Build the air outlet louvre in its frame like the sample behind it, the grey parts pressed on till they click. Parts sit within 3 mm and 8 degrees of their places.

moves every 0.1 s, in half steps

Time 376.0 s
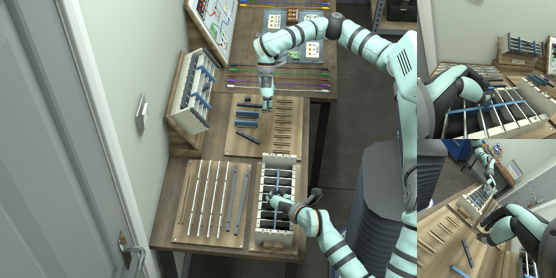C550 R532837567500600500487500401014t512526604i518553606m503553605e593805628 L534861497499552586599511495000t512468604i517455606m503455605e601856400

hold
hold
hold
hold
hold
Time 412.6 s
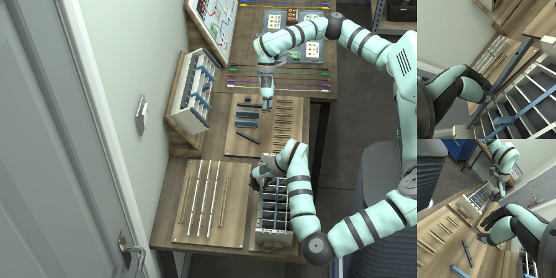C550 R532837567500600500487500401014t512526604i518553606m503553605e593805628 L522860502502600493599498489006t513471605i517452605m505452606e556830429

L498508499488496489500
L497506501489496490500
L499504502489496490500
L500504500491496491500
L500500500496498495500
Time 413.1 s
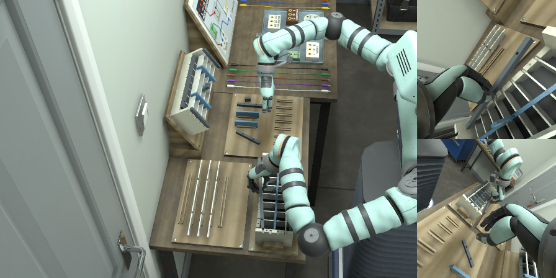C550 R532837567500600500487500401014t512526604i518553606m503553605e593805628 L521863502511598484599487493006t513471605i517452605m505452606e554827434

L503498499498500499500
hold
hold
L503490499499502502500
L503484499498504504500
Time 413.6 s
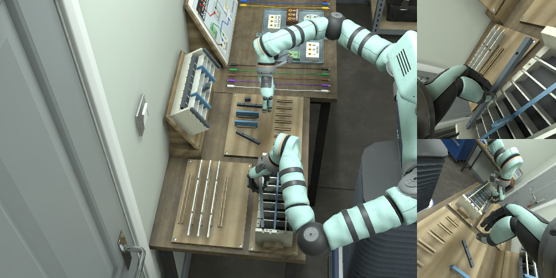C550 R532837567500600500487500401014t512526604i518553606m503553605e593805628 L522862502510598482599488492006t513471605i517452605m505452606e553826435

L503488499496506507500
L504496500494508508500
L504502500494508508500
L505504498495508509500
L505502498495508509500
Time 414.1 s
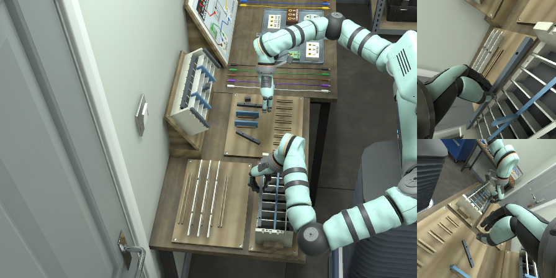C550 R532837567500600500487500401014t512526604i518553606m503553605e593805628 L522862502501597477599495485006t513471605i517452605m505452606e554827434

L503500499495506509500
L503500499497504505500
hold
hold
hold
L503504499
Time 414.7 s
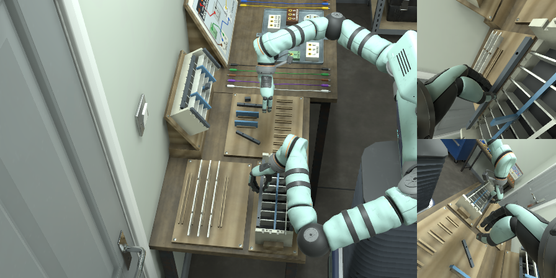C550 R532837567500600500487500401014t512526604i518553606m503553605e593805628 L522862502498597475598498483006t513472605i517452605m505452606e554828434

L503512499
L502514496
L502510496
L503504499501500503500
L503502499
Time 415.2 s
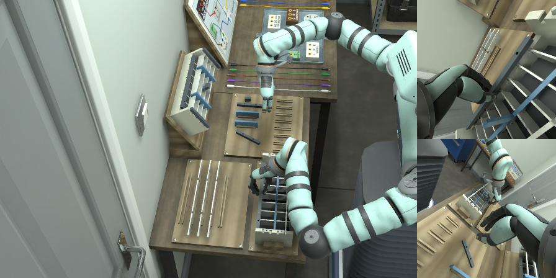C550 R532837567500600500487500401014t512526604i518553606m503553605e593805628 L522866502497597476598499483006t513472605i517452605m505452606e555830434

L503502499
hold
hold
L501498498
L501500498
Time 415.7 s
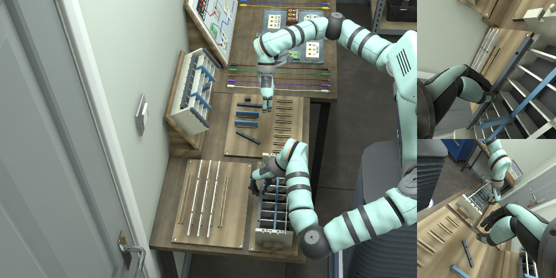C550 R532837567500600500487500401014t512526604i518553606m503553605e593805628 L522867502497597476598499483006t513472605i517452605m505452606e555830434

L503500499
hold
hold
L503500499t500489497i500504499m499504498
L503502499t502473488i500515494m499510495
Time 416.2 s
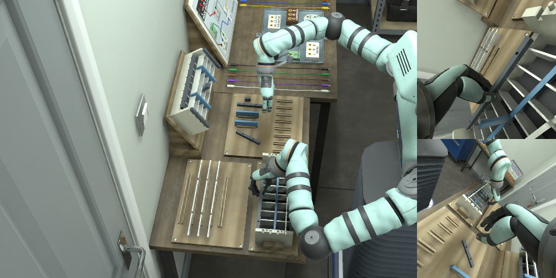C550 R532837567500600500487500401014t512526604i518553606m503553605e593805628 L522868502497597476598499483006t513471605i517452605m504453606e555831434

L503506499t505460475i499524486m500515491
L501510498t507457470i498527483m501517490
L501514498
L502516496m503516491
L502516496t507458471
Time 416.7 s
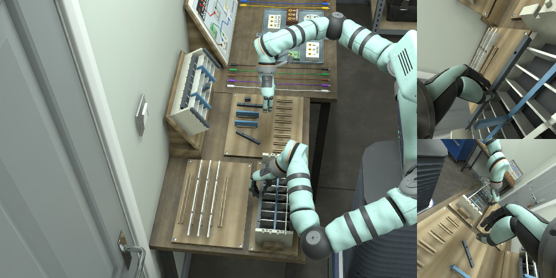C550 R532837567500600500487500401014t512526604i518553606m503553605e593805628 L522869502496597476598500483003t512469604i517453605m503453605e555832434

L502514496t507458471
L502506496
L502496496
L501490498
L501488498
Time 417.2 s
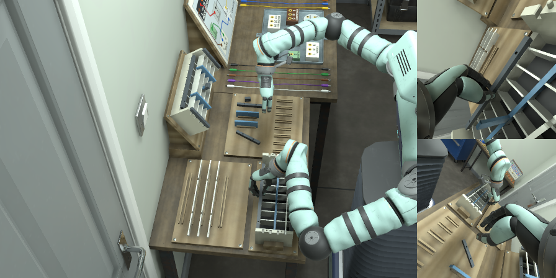C550 R531838567500600500487500401014t512526604i518553606m503553605e593806628 L522868502497597476598499483003t513469605i518453605m504453605e555831434

hold
L501488498
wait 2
L501490498500500500500t502475489i499514494m500509496
L501492498t499500500i500501500m500501500
Lt500501500i500499500m500499500
L503494499t500501500i500499500m501498500
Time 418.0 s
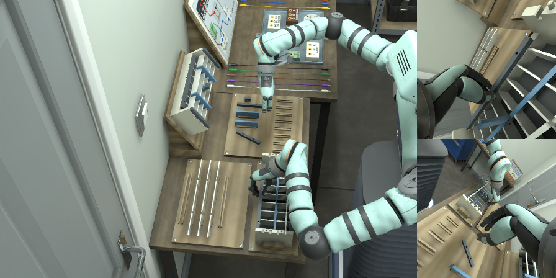C550 R532837567500600500487500401014t512526604i518553606m503553605e593805628 L522868502497597476598499483007t513472605i518452605m503452606e555831434

Lt500501499i500498499m500498499
L503494499t500502499i500498499m500497499
L501492498t500506499i500493499m500494499
L501486498t499505500i500493501
L503472499t499503500i500496501
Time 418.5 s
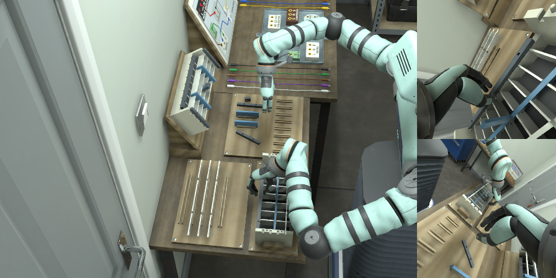C550 R532837567500600500487500401014t512526604i518553606m503553605e593805628 L522866502497597476598499483017t513476604i518446604m504446605e555830434

L498456499i500500501m500499500
L480440503504500502500t500499500
L457434509507500504500i500501500
L433454512511500506500
L415478517513500509500
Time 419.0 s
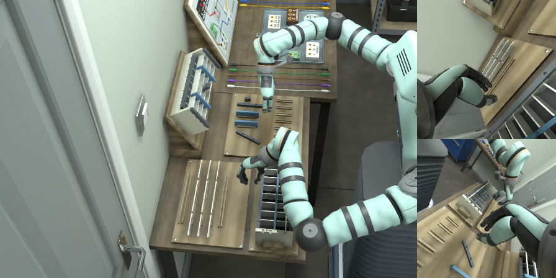C550 R532837567500600500487500401014t512526604i518553606m503553605e593805628 L512853504495598480598502483018t513476604i518446605m504445605e552824436

L408492518515500510500
L407496519517500511500
L408498518517498511500
L408498518515500510500
L409506518514500512500
